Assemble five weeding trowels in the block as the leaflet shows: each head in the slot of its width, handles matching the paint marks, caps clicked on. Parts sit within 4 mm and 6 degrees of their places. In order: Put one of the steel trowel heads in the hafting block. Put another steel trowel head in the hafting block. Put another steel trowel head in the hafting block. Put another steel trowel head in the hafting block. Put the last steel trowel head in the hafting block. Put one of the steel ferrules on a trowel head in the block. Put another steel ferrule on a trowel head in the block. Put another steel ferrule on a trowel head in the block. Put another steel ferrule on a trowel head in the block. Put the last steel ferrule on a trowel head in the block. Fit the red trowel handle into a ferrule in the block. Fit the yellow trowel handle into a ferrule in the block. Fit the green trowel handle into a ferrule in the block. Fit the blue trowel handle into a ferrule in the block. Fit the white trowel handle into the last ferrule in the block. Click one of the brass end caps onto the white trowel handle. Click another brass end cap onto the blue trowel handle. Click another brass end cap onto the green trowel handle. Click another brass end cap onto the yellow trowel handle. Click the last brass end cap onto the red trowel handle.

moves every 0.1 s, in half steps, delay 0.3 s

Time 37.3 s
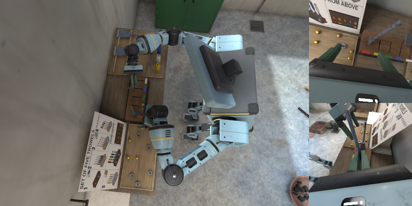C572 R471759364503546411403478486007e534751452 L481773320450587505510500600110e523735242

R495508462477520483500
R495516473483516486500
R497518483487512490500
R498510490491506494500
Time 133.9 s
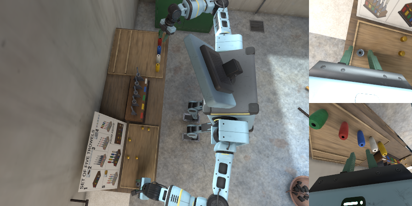C572 R516776465467591474563500422033e608733498 L475807221450587505510500599045e575736207

L501520501
L500514500
hold
hold
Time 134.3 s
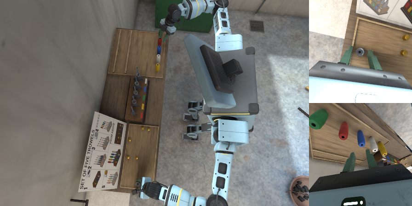C572 R516776465467591474563500422033e608733498 L476810222450587505510500599045e574737207

hold
hold
L500500500500500500460
L500500500500500500460
L500500500500500500460
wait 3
L500500500500500500461
hold
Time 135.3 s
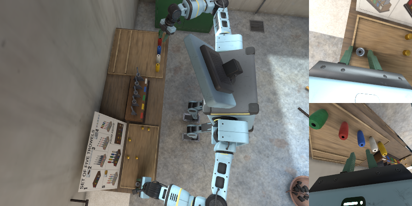C572 R516776465467591474563500422033e608733498 L476812222450587505510500599045e574737208

hold
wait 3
L499470501
L500438508
L501428537
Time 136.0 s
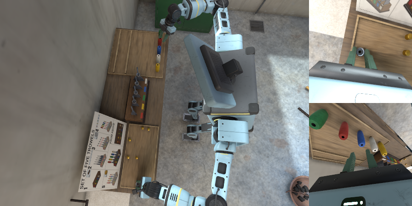C572 R516776465467591474563500422033e608733498 L476812222450587505510500599025e574737208

L501434568
L500440589
L500444595
L500446598
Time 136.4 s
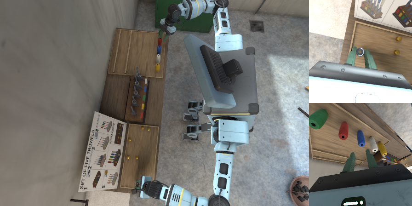C572 R516776465467591474563500422033e608733498 L476802225450587505510500599025e576736207

L502448596
L502450596
L502448596e448488516
L502448599e440480522
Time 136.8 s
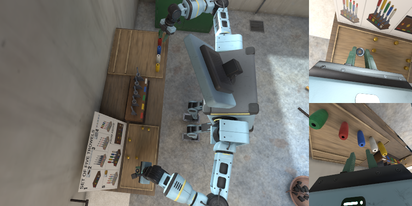C572 R516776465467591474563500422033e608733498 L476789246450587505510500600025e572735208

L503448598
L502450596
L500448595
L500448598
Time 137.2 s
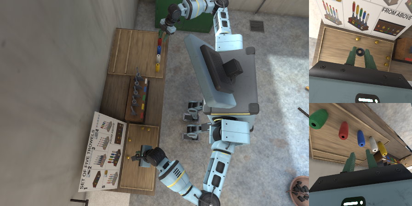C572 R516776465468591474563500422033e608733498 L477776270450587505510500600025e556731214

L502448599e429466554
L502448596e432458562
L502448596
L502450596
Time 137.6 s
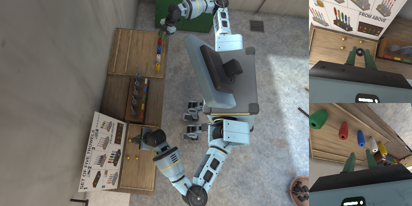C572 R516776465467591474563500422033e608733498 L477766288450587505510500600025e544728221

L503450595
L499454588
L493464579
L487480562e473478557
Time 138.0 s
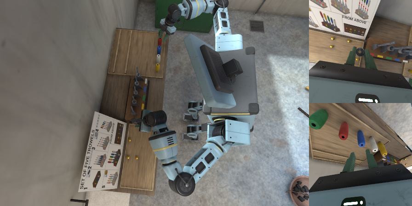C572 R516776465468591474563500422033e608733498 L477753312450587505510500600025e527717240

L484494543e482488538
L486500523e489498523
L492500511e495496514
L496502507
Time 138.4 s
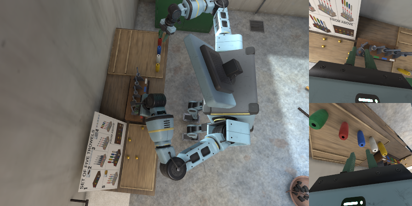C572 R516776465468591474563500422033e608733498 L475747328450587505510500600025e520713253

hold
hold
hold
hold
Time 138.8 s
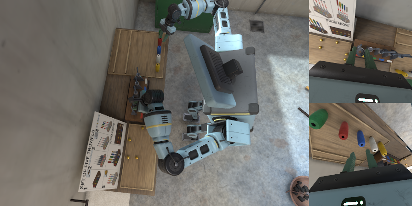C572 R516776465467591474563500422033e608733498 L474746331450587505510500599025e519712255

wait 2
L486502500
L473504502
L475508503
L480508503
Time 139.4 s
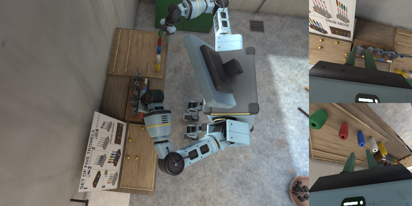C572 R516776465467591474563500422033e608733498 L472747331450587505510500600025e519713255

L489504500
L497500500
hold
hold
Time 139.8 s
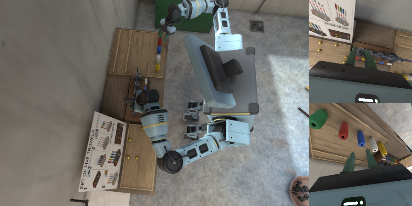C572 R516776465467591474563500422033e608733498 L468748331450587505510500600025e518714256

L501506501
L500510503
L499512501
L500512500
hold
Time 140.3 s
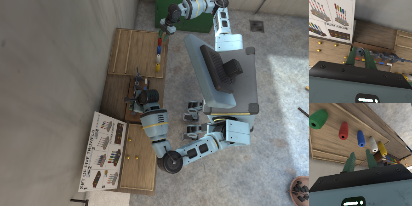C572 R516776465467591474563500422033e608733498 L468749331450587505510500600025e518714256

hold
hold
L500530500
L500560500
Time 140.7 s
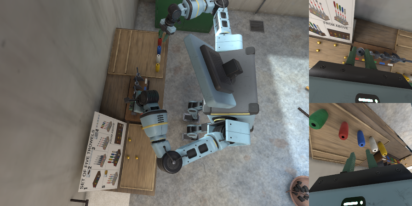C572 R516776465467591474563500422033e608733498 L468751331450587505510500599025e518715256

L501578499
L501580499
L501570499e497528497
L500554500
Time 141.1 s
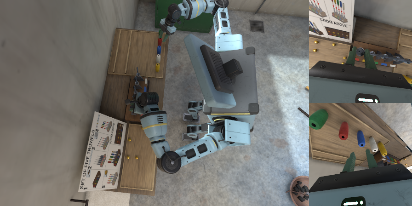C572 R516776465467591474563500422033e608733498 L468762331450587505510500599025e517721255

L500540500
L501530499
L501516499
L500506500
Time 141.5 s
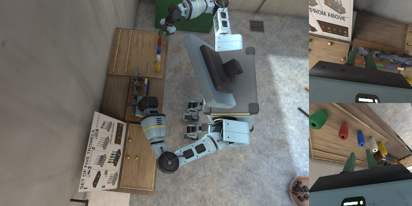C572 R516776465467591474563500422033e608733498 L468773331450587505510500600025e517725255

hold
hold
L501500501500500500517
hold
L500500500
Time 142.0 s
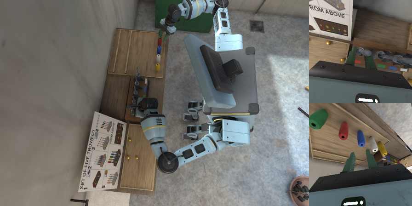C572 R516776465467591474563500422033e608733498 L468777331450587505510500599025e516728255

hold
hold
hold
R500514517499500501528 L528488497
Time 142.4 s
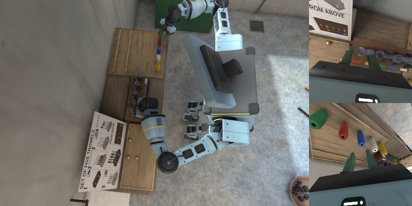C572 R516776465467591474563500422033e608733498 L468777331450587505510500599042e516728255

R499528535 L555474492501502501500
R501536548500500500500 L556456485504512507500
R500540552 L541446478506522511500
R498534542 L524444473507528515500e543482436
R499524530 L509446473509530517500
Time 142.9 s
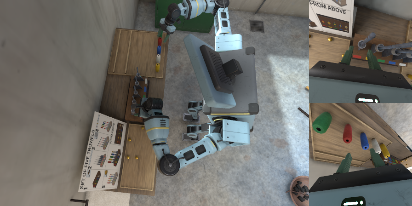C572 R516780470467590473563500422061e610733498 L476773330449586507512499599042e518726252

R499514518 L504444473510532518500
R499508510 L504444473510532518500
R501504504 L507444473510532518500
R501502501 L507444473510532518500
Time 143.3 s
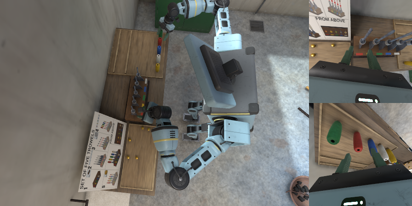C572 R516786479467591473563500422061e611733498 L480759324442577526536496593042e529724235

L505444474512530517500
L505444474512530517500
L507444473510532518500
L508448474509530517500
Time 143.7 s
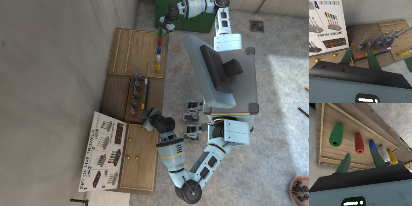C572 R516787480467591473563500422061e611733498 L482748318440568543555496583042e539725225

L505460480507522513500
L504474487504516510500
L501484493503510506500
L500492494503506503500
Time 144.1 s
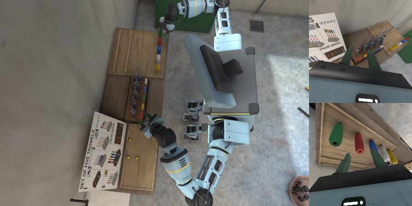C572 R516787479467591473563500422061e611733498 L483736313444557561573498569042e551727217

L500496497
hold
hold
hold
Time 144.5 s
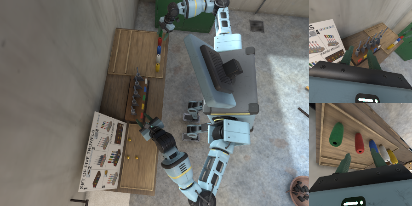C572 R516787480467591473563500422061e611733498 L484733311446553566577500563042e555728215

hold
R491518494
R483538489
R483550489
R490552493
R496546496
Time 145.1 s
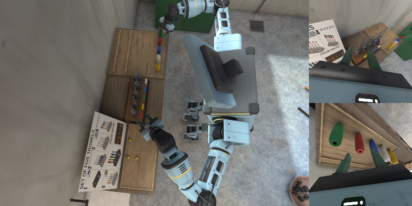C572 R515790479467591473563500423061e608735498 L484733311446553566577500563042e555728215

R499534499
R500518500
R500506500
hold
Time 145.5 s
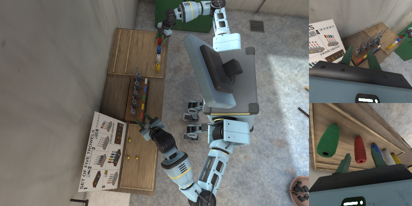C572 R512799477467591473563500423061e606736498 L484733311446553566577500563042e555728215

R500500500
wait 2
R500500500500500500460
R500500500500500500460
R500500500500500500460
R500500500500500500460
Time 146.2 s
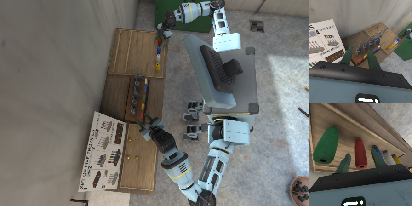C572 R512802477467591473563500422061e606737498 L484733311446553566577500563042e555728215

R500500500500500500469
hold
hold
hold
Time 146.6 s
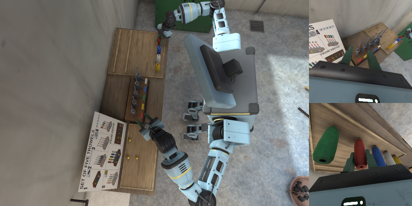C572 R512802477467591473563500422031e606737498 L484733311446553566577500563042e555728215

R500472500
R499440499
R496418487
R492410473
R487410456 L500500500
R483418442
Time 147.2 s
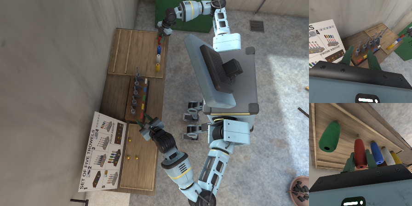C572 R512793477467591473563500422031e607736498 L484733311446553566577500563042e555728215

R481420437
R479420435
R479424430e442494494
R477432425e435490490
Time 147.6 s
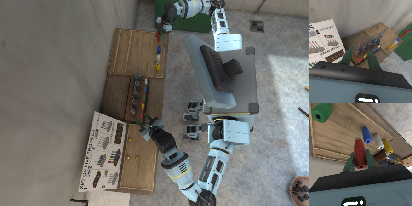C572 R509774466467591473563500422031e603735498 L484733311446553566577500563042e555728215

R476438421e426490484 Le504492501
R476446416e420494479
R473454410e417490473
R471464406500500500500e419484469
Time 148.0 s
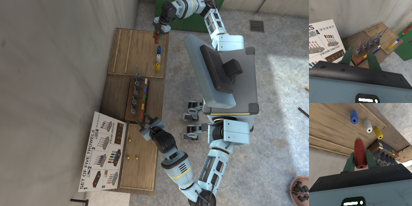C572 R505758451467591473563500422031e590734496 L484733311446553566577500563042e555728215

R470472404
R471478403
R473482401
R471482400
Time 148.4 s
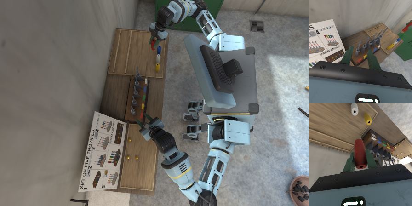C572 R499748431467591473563500422031e572732490 L484733311446553566577500563042e555727215

R470482402
R470482402
R471482400e438474432
R471482400e444472429
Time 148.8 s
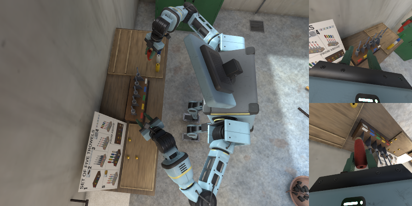C572 R492744409468591473563500422031e555729479 L484733311446553566577500563042e555727215

R471480403e448476425
R470482402e450474416
R470480402
R473482401
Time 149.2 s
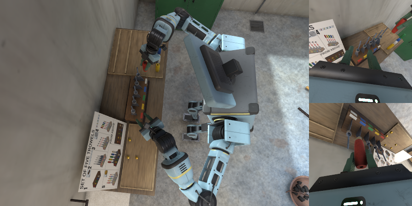C572 R486740387468591473563500422031e540724464 L484733311446553566577500563042e555727215

R471482400
R470482402
R471482400
R471482403
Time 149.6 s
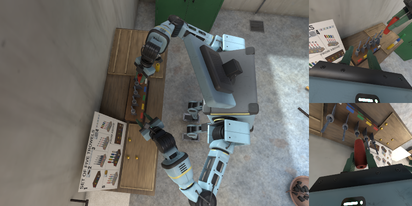C572 R478735362468591473563500422031e528717439 L484733311446553566577500563042e555727215

R472486411e495476404
R475490423e504478412
R476498441
R478506462
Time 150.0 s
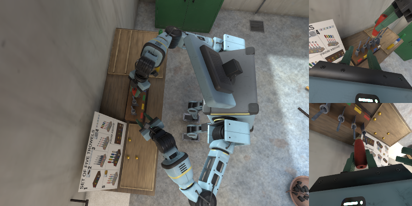C572 R473732343468591473563500423031e526714422 L484733311446553566577500563042e555727215

R484504479
R490504490
R496502496
R499502499
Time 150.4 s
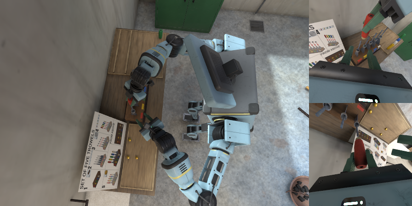C572 R468732332468591473563500422031e527711406 L484733311446553566577500563042e555727215

hold
hold
R500500500
hold
hold
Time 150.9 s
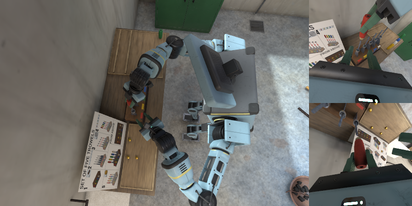C572 R467733331467591473563500422031e527711404 L484733311446553566577500563042e555727215

R499510501
R500520503
R500524506
R500522506
R500514503
R500504500501500501500
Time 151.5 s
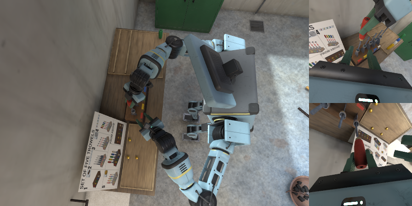C572 R467735331467591473563500422031e526713405 L484733311446553566577500563042e555727215

hold
hold
R500504500
R500510500
